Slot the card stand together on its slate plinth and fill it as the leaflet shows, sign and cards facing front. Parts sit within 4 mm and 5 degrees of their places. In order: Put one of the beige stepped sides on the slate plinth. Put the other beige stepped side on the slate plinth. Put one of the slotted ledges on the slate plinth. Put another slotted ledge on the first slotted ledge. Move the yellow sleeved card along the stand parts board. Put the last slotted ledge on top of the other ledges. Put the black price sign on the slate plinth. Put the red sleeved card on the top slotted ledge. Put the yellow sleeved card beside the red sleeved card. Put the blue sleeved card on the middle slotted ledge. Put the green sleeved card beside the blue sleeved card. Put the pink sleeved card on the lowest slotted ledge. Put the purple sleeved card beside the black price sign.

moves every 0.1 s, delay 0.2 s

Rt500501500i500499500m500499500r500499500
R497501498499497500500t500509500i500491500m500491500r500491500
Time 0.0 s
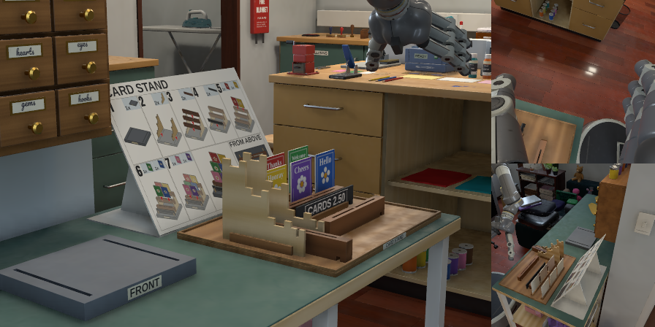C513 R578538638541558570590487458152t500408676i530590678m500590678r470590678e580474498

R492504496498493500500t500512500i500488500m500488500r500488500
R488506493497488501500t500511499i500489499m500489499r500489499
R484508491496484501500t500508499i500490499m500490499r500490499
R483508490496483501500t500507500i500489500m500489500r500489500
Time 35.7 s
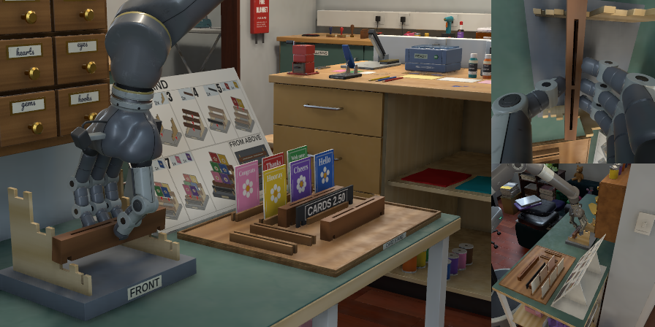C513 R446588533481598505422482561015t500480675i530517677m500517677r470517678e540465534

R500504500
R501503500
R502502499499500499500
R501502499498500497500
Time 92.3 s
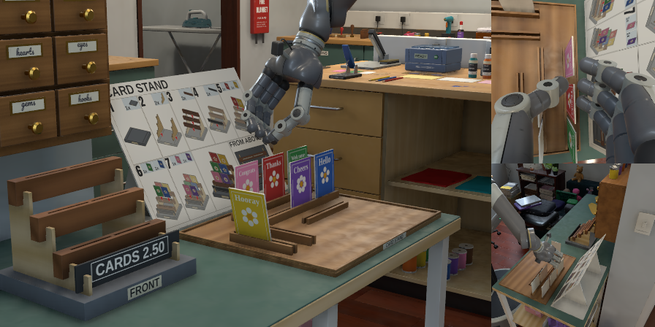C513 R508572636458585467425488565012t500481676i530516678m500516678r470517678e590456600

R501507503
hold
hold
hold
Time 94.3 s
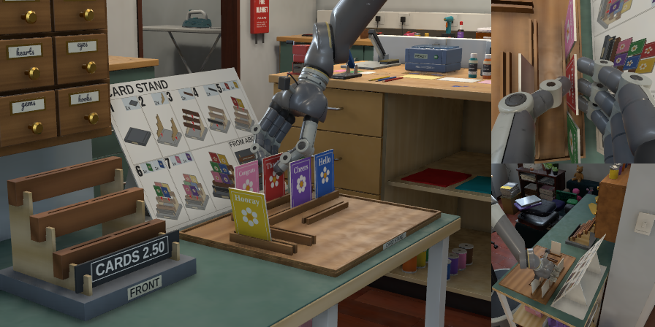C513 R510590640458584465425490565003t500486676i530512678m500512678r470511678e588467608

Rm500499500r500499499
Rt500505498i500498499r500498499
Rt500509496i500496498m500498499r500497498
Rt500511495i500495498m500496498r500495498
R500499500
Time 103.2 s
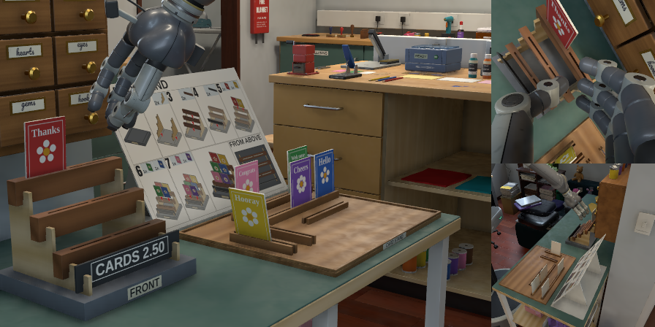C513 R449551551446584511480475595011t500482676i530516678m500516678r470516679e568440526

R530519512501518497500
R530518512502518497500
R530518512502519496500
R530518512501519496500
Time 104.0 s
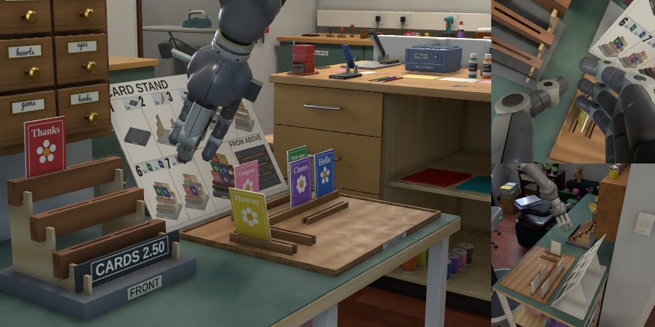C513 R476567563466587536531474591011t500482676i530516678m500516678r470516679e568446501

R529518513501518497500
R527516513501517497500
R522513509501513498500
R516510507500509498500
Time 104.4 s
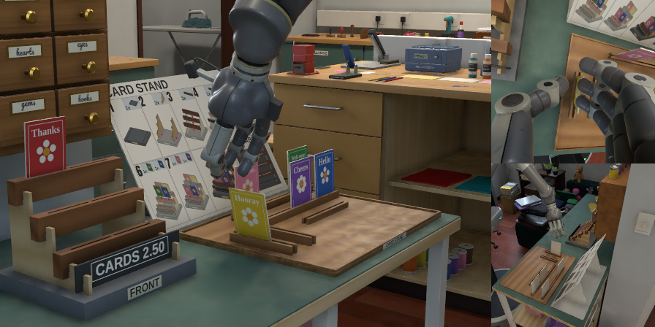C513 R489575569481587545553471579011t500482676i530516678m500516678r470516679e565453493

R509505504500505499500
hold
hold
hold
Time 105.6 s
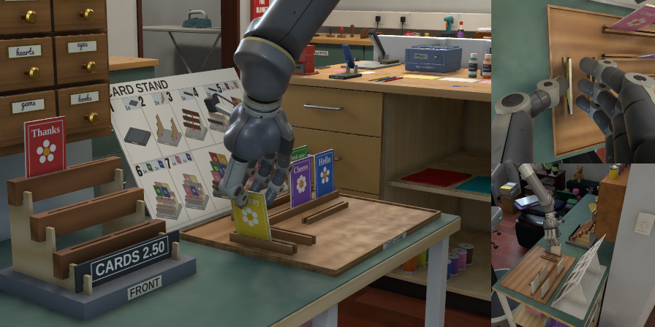C513 R497588573489588547562469572011t500482676i530516678m500516678r470516679e557460492

hold
Rt500504500i500495500m500496500r500495499
Rt500505500m500495500r500494500
Rt500505500i500494500r500494500
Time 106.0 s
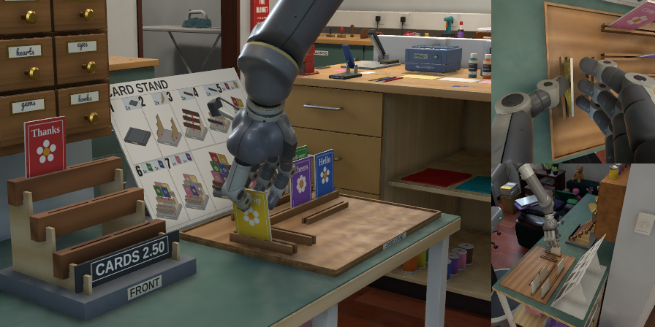C513 R497589574489588547562469572010t500482676i530516678m500516678r470515678e557460492

Rt500505500i500494500m500495500r500495500
R500499500t500505500i500495500m500495500r500496500
R500495499t500501499i500499499m500498500r500498499
R500490499t500504498i500498498m500499499r500497498
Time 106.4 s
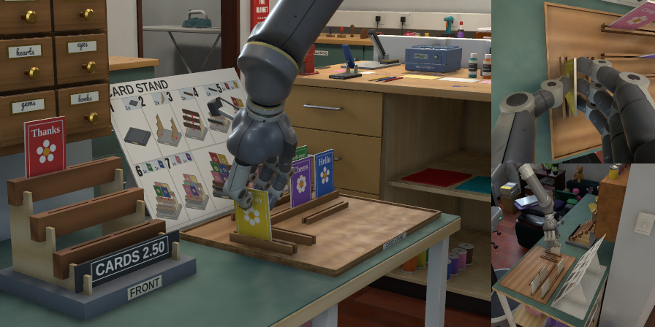C513 R497589574489588547562469572001t500486676i530510679m500511678r470510679e557460492

R499488499t500508496i500496498m500498498r500495498e507491503
R499490499t500511495i500494498m500497498r500495498e506492504
R499494500e504497501
Rr500495498e501500499
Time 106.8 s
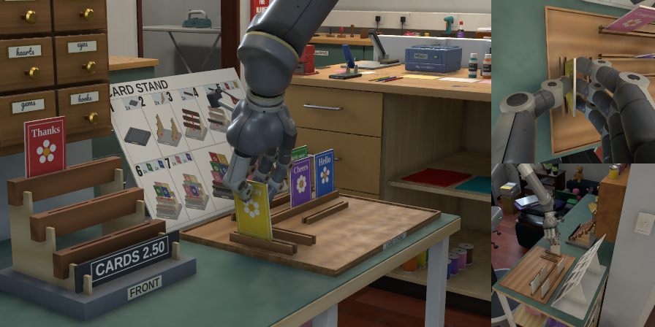C513 R497584573489588547562469572000t500487676i530510678m500510678r470509678e560457493

hold
R500500500
R500498500
R499486500500499500500
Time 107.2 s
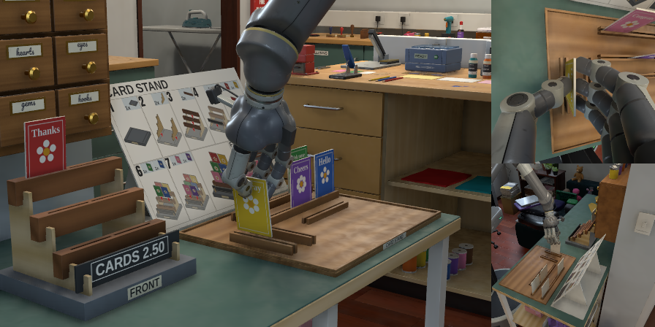C513 R497584573489588547562469572000t500487676i530509678m500510677r470509678e560457493

R496474499500497500500
R489470496499491500500
R482471495499486500500
R478478495499484500500
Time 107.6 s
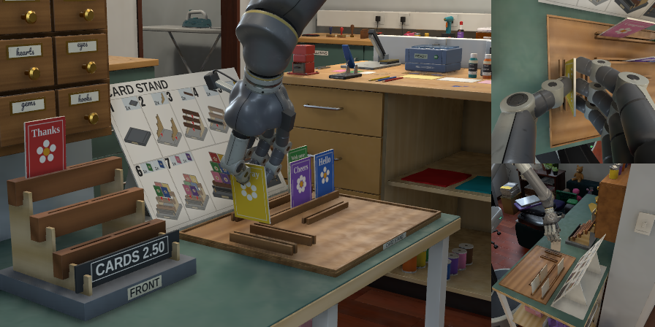C513 R494574572486588546557470576000t500487676i530509678m500510677r470509678e566451495

R477485494499483499500
R476488494499482499500
R476487494498482500500
R478486494498482501500
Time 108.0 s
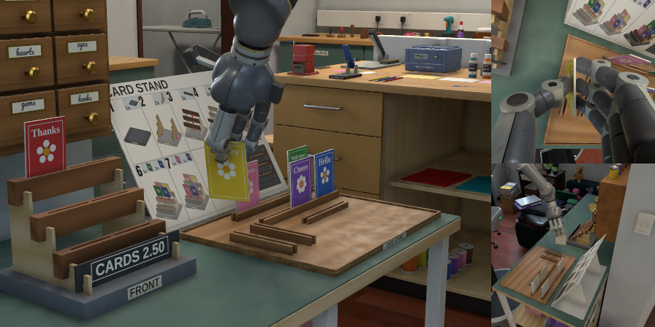C513 R484566569476589539535470589000t500487676i530509678m500510677r470509678e569445504

R478485494498482501500
R478485493498482500500
R477486492498482500500
R477487491499482500500
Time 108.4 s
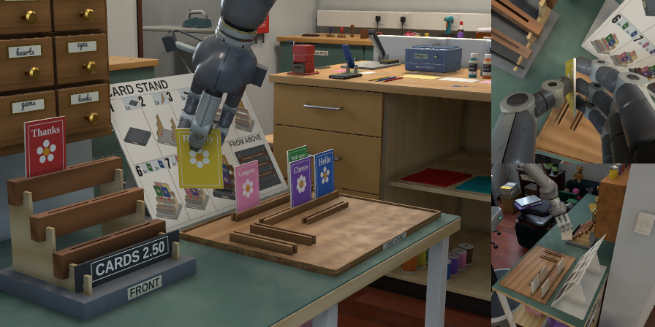C513 R474560566466590529509473596000t500487676i530509678m500510677r470509678e571440515

R477487490499483500500
R477489489498483500500
R476490489498482500500
R476492490498482500500
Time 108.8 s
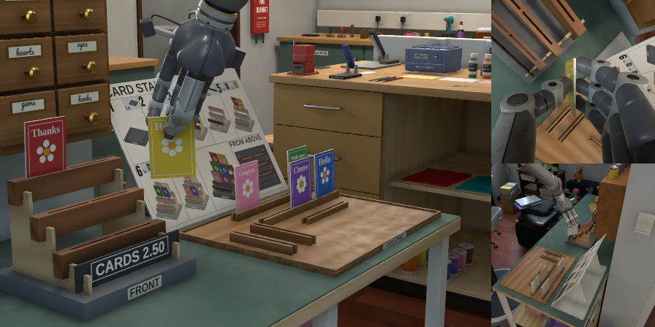C513 R463555561460590518483474595000t500487676i530509678m500510677r470509678e570439524

R476492490498482500500
R476491491498482500500
R477491492497482500500
R478490493497482500500
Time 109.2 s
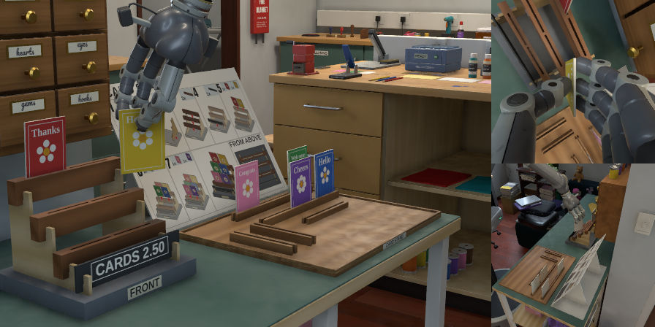C513 R452551557458591505457476587000t500487676i530509678m500510677r470509678e566441533

R478489494498483501500
R477490496498483501500
R476492498498483500500
R478498503499487500500
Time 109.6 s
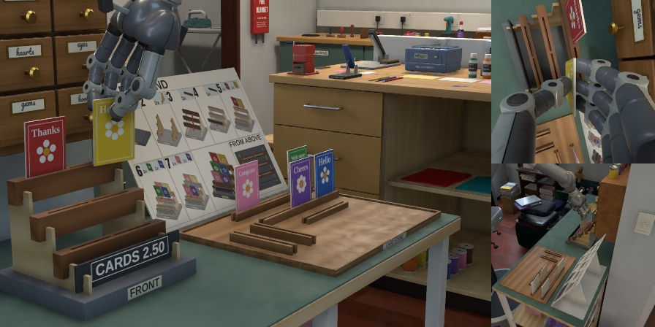C513 R442546553458590491435478573000t500487676i530509678m500510677r470509678e560445541

R483505506499491500500
R491504504
hold
hold
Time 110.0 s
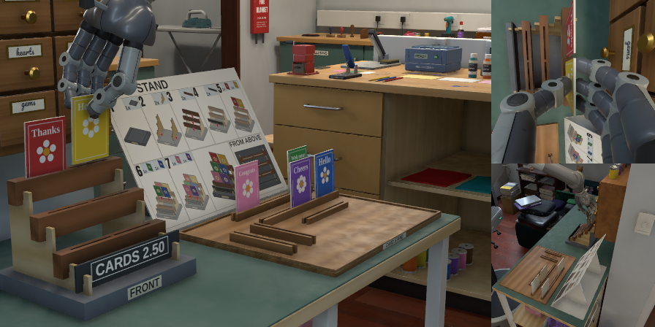C513 R435547555461591484425479563000t500487676i530509678m500510677r470509678e553451546

hold
R500501500
hold
hold
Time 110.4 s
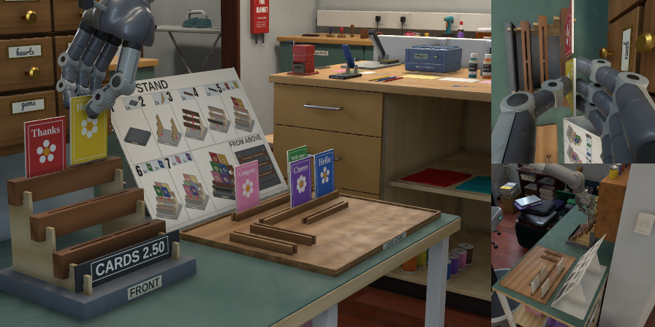C513 R435547555461590484426479563000t500487676i530509678m500510677r470509678e553451546

R500501500
R500503501499500501500
R500503501
R500503501500500500500
R500503500
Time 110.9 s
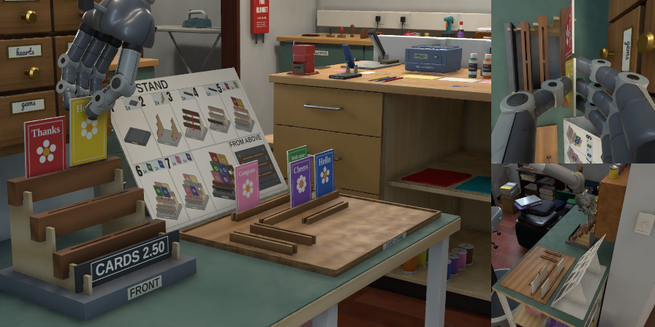C513 R435547555460590483426479564000t500487676i530509678m500510677r470509678e553451547

R500503500
R500504501500501500500
R499506501501502501500
R498507501501502502500
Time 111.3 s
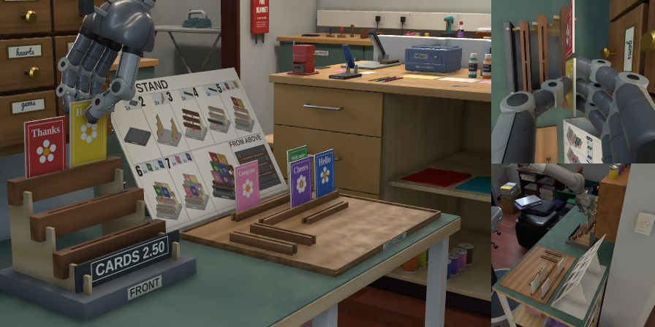C513 R435549555460590483426479564000t500487676i530509678m500510677r470509678e553452547

R499507501501502502500
R499506502501502502500
R499505501
R499503500501501501500
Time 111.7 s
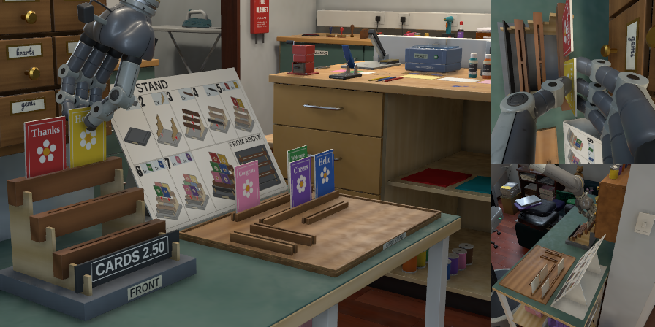C513 R434552556458589486428476566000t500487676i530509678m500510677r470509678e552452546

R499502500
hold
hold
hold
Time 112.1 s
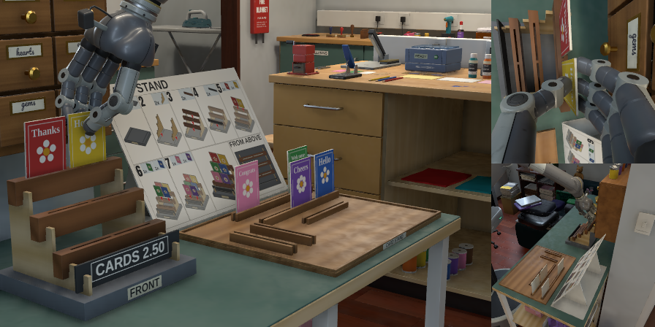C513 R434553556456589487429475566000t500488675i530510678m500510678r470509678e552452546

R501501499502501502500t500505499i500497499m500499500r500497499
R501501499503502504500t500499500i500499500m500499500r500499500
Rt500498500i500501500m500501500r500502500
R500501501501501501500t500497500i500503500m500503500r500503500
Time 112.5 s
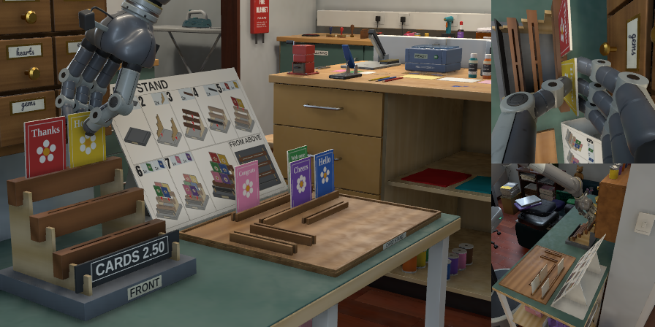C513 R434553555453588490431471567000t500487676i530510679m500510678r470509679e554451544

Rt500497500i500504500m500504500r500504500
Rt500497500r500503500
Rt500498500i500504500r500504500
R500499500m500501500
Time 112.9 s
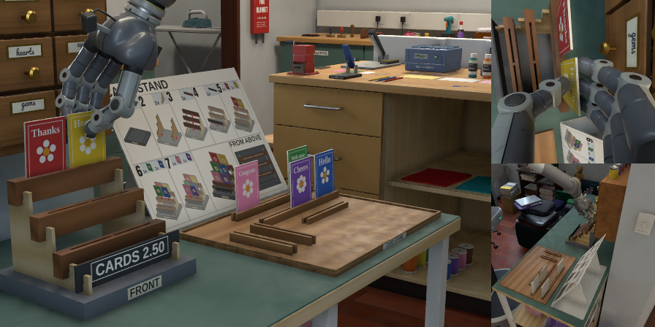C513 R434553556453588491432470567007t500484676i530513679m500514678r470513679e554450544

Ri500501500m500501500
hold
Ri500500499m500501500
hold
hold
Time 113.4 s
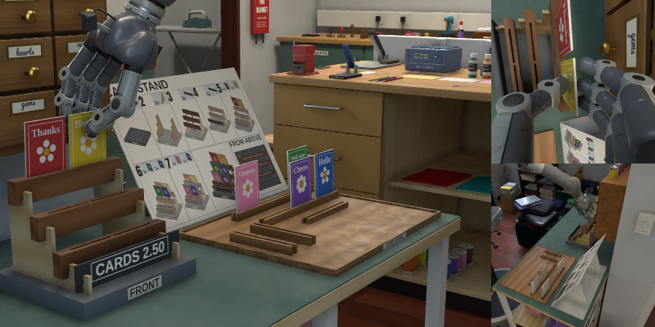C513 R434553556453588491432470567009t500483676i530515678m500515678r470516679e554450544

R499483500
R501468502499500500500t500499500i500501500m500501500
R514468511498499500500
R527480522497499501500
R535496531496499501500t500499500
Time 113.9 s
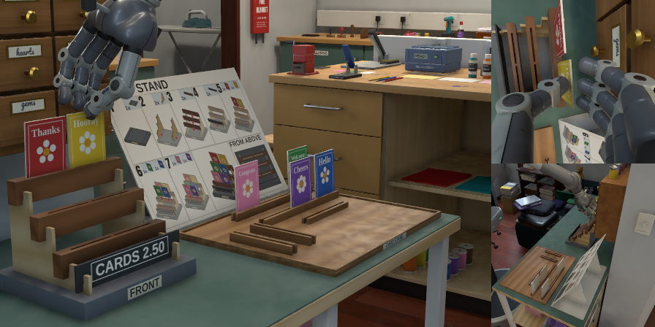C513 R436543557452587490432471567011t500482676i530516678m500516678r470516679e559446544

R539509534496499500500
R539516535496499500500
R539517536495499501500
R539516536495499501500
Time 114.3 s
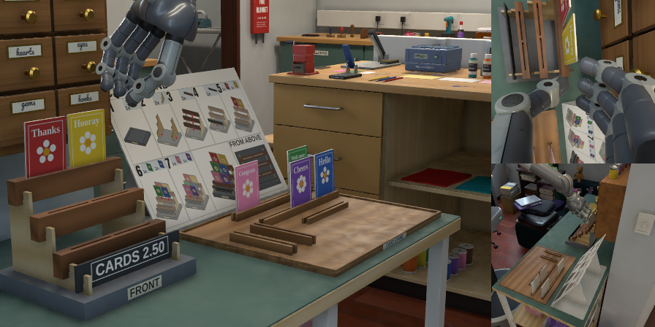C513 R450544570451586485431473568012t500482676i530516678m500516678r470516679e567442551

R539516536496499500500
R538515536496499500500
R537514535496499500500
R537514536496499501500
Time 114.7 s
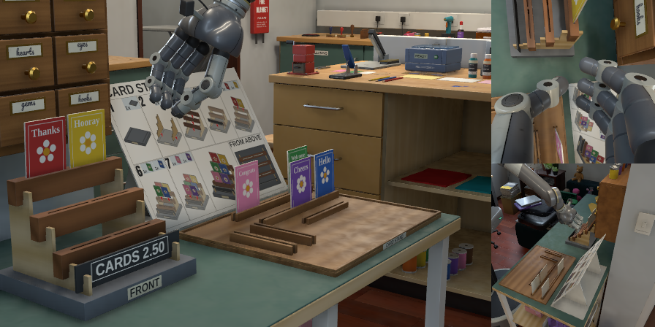C513 R469552587450584478431476568012t500481676i530516678m500516678r470516679e577440563

R537514535495498501500
R537514535495498500500
R537514535496499500500
R537513534496499501500
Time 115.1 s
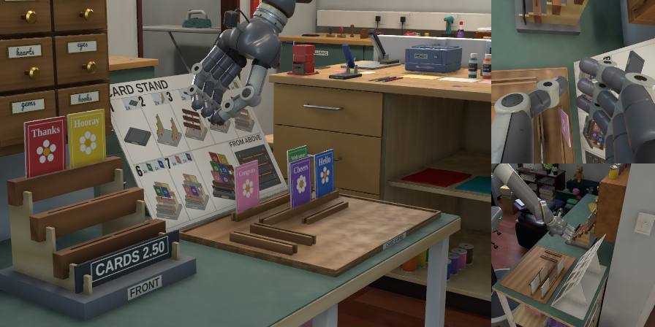C513 R486558603449582472430480568012t500481676i530516678m500516678r470516679e582441574

R537513533496499501500
R537513534496499500500
R537513534496499500500
R537512534496499501500
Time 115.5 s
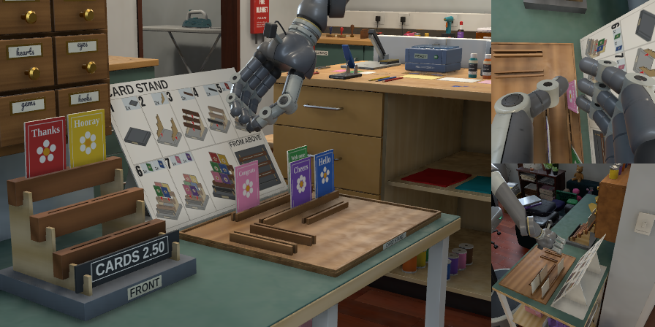C513 R502564618449579466429483568012t500481676i530516678m500516678r470516679e587445584

R537513534496499501500
R537513534496499500500
R537513534496499500500
R537513534496499501500
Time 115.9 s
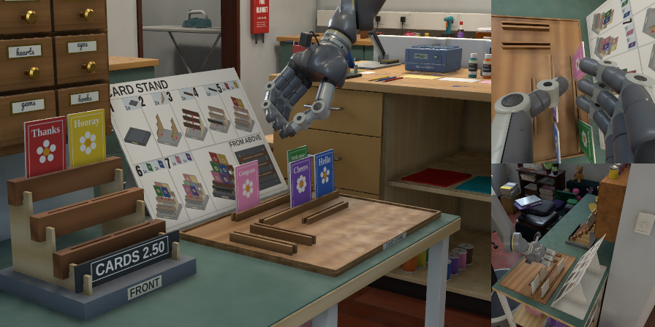C513 R519569633448576461428486568012t500481676i530516678m500516678r470516679e592452596

R535513532496499501500
R528510526497500501500
R520507518498500500500
R511504509
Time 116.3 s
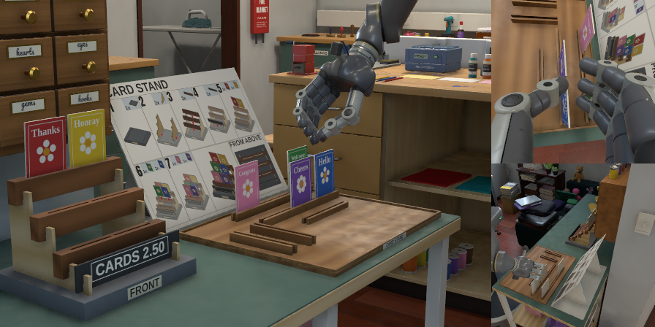C513 R534574647447573456428489568012t500481676i530516678m500516678r470516679e598460606

hold
R499500499500500500500
hold
hold
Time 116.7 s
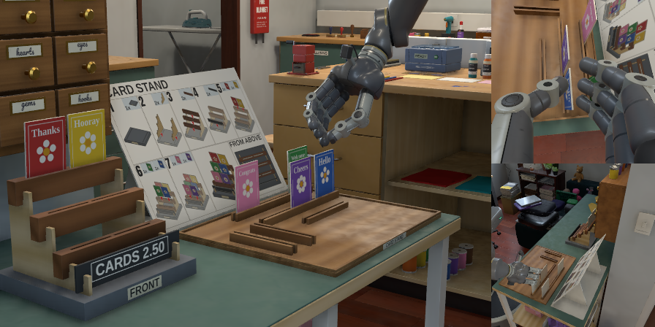C513 R537575649448573455427490568012t500481676i530516678m500516678r470516679e599462608

hold
R499509501
R498520501
R499527501
R500528500e494515510
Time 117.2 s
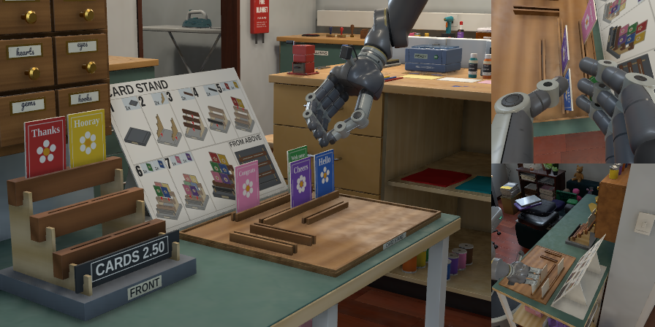C513 R536578649448573455427490568012t500481676i530516678m500516678r470516679e598465610

R501525499
R501519499
R501510499
hold
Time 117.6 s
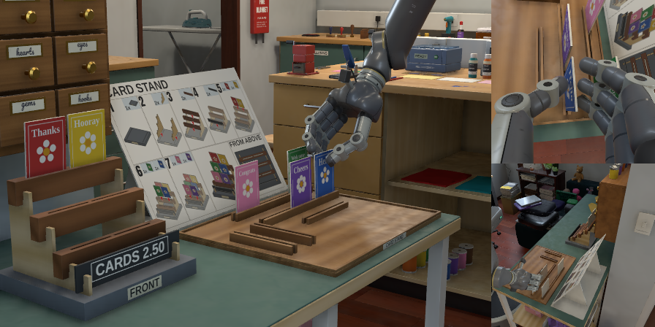C513 R536590649448572455427490568012t500481676i530516678m500516678r470516679e596471614

R500500500
Rt500504500i500496500m500496500r500495499
Rt500505500m500495500r500494499
Rt500505500i500496500m500495500r500494500
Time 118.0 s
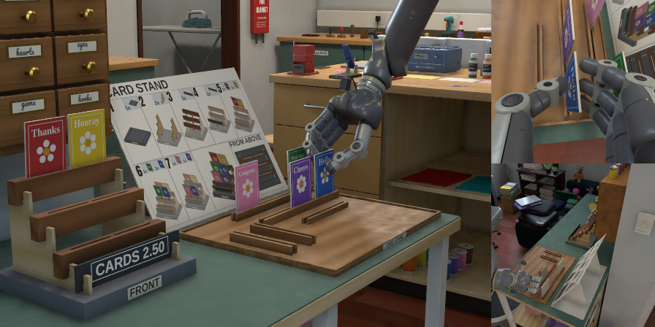C513 R536591649448573455427490568012t500481676i530516678m500516678r470516679e596471614

Rt500505500i500496500m500495500r500495500
Rt500505500i500496500m500495500r500496500
Rt500501500i500495500r500499500
Rt500502499i500499500m500499499r500499499
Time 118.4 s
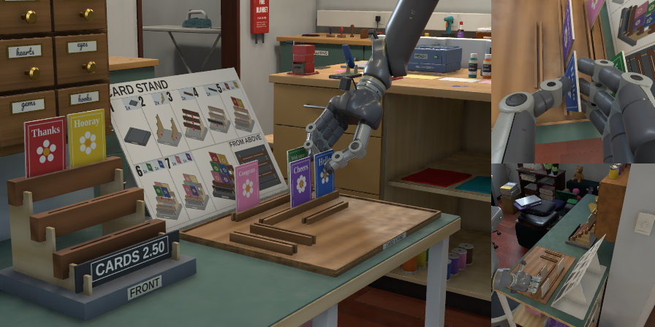C513 R536591649448573455427490568001t500486676i530512678m500511678r470510678e596471614

Rt500506497i500499499m500498498r500497498
Rt500510496i500498498m500496498r500495498
Rt500511495i500496498m500495498r500494498
R500499500
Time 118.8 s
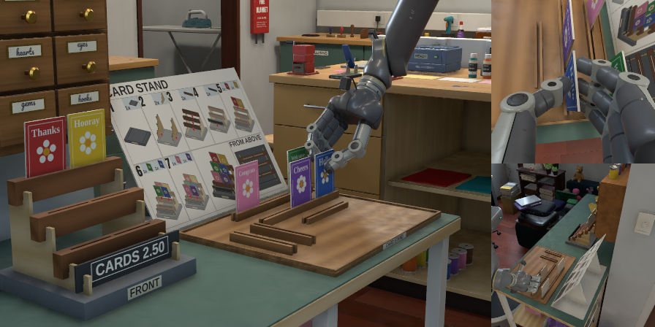C513 R536591649448573455427490568000t500487676i530511678m500510678r470509678e596471614

R500494500
R500489500t500509496
R500488500m500494498
R500490500
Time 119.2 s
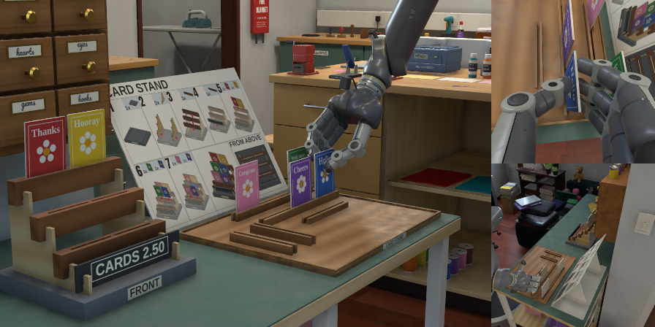C513 R536590649448573455427490568000t500488676i530511678m500510678r470509678e596470614

R499494500
hold
R500499500
hold
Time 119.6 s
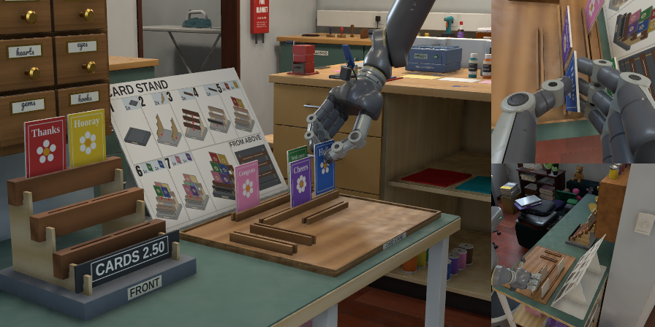C513 R536586649448573455427490568000t500488676i530511678m500509678r470509678e597468612

hold
hold
R492488502
R484476502
R476476490
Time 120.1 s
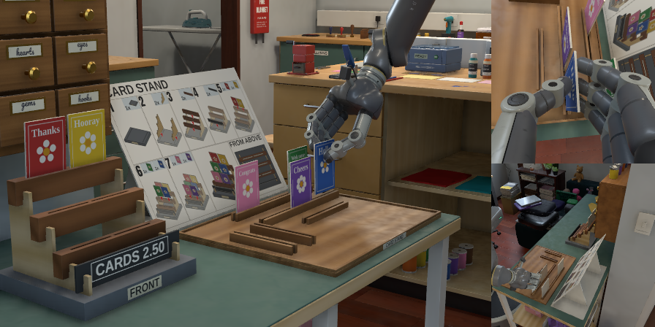C513 R535584650448573455428490568000t500488676i530511678m500509678r470508678e597467612

R470483476501499501500
R467488466
R468490461501500501500
R469492458
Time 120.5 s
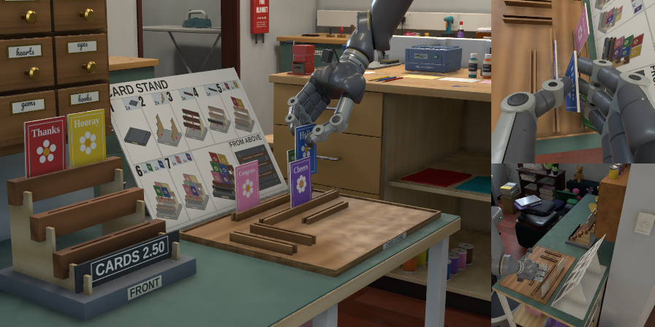C513 R523576641448573456427488567000t500488676i530511678m500509678r470508678e592460605

R469493456500500501500
R469494455500500501500
R469494456501500501500
R468492458
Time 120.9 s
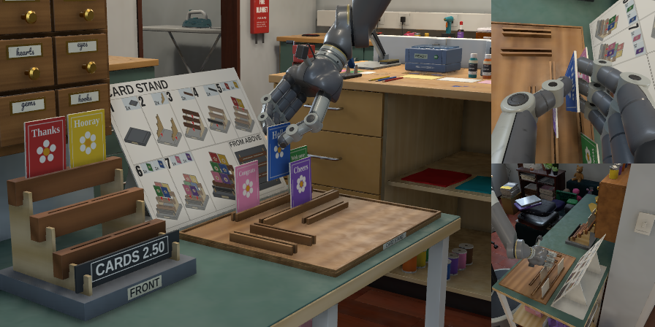C513 R509573622446572456427487568000t500488676i530511678m500509678r470508678e588453595

R468491459501500501500
R468490460
R468489461501500501500
R468488462501500502500
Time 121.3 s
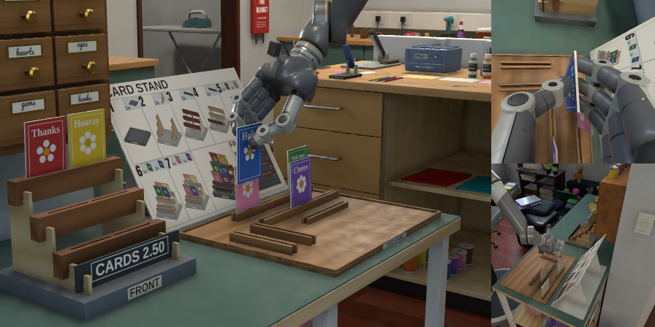C513 R494569603446572457428485567000t500488676i530511678m500509678r470508678e583448587

R468488463
R468488464501500501500
R468487464501500501500
R468487464
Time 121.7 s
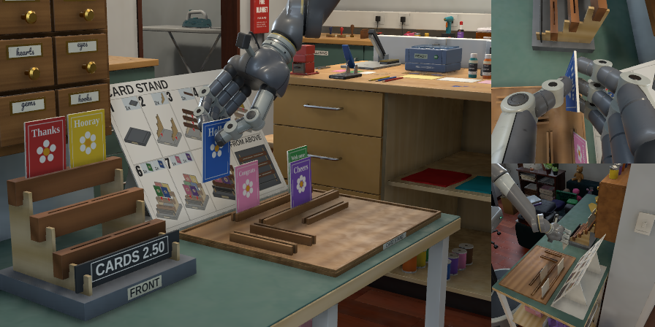C513 R482564588445572458428484567000t500488676i530511678m500509678r470508678e580446581

R468487464501500501500
R467488464501500502500
R467489463
R467490464501500501500
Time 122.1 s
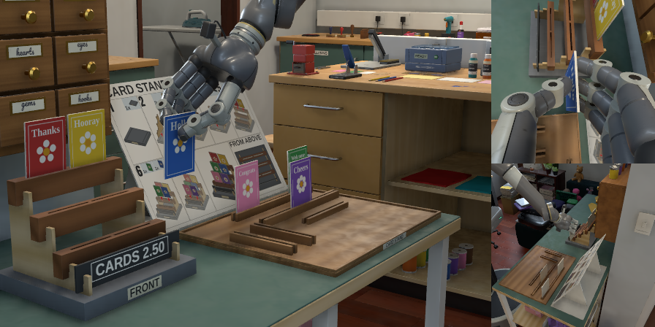C513 R465558570444572459428481567000t500488676i530511678m500509678r470508678e574444571

R467492465501500501500
R468496466501500502500
R471501469
R481511480
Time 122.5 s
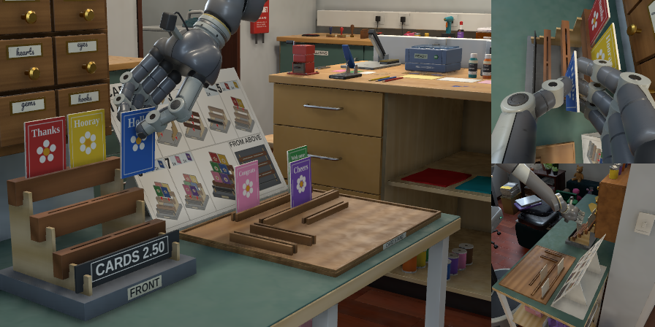C513 R451555554443571459428480566000t500488676i530511678m500509678r470508678e567446565

R491518491
R498513498
R500504501
hold
